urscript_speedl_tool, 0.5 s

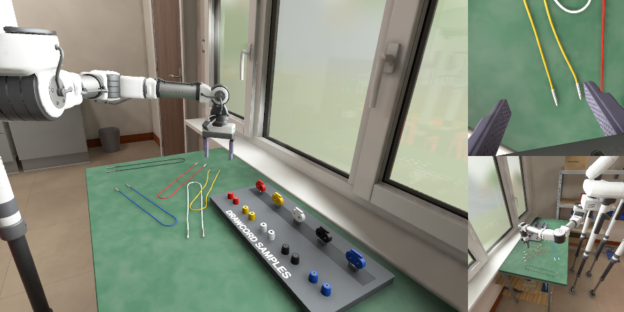R -47 368 929, -1 100 -1, -98 0 21, 82. Base. Camera 452, 1 37 93, 100 -3 0

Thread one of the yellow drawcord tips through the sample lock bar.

speedl(in_tool([-0.044, 0.014, 0.050, 0.00, 0.00, -0.01]), a=5)
rq_move(154)
set_base([0.000, 0.000, 0.000])
